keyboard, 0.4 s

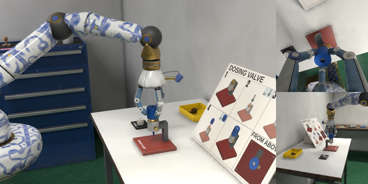R 35 403 1135, 0 100 0, -58 0 -81, 35, tips 0 -23 146, 23 14 146, -22 13 146. Camera 1351, -1 28 96, 100 4 0

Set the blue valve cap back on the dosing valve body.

> d1 s2 e50 x15
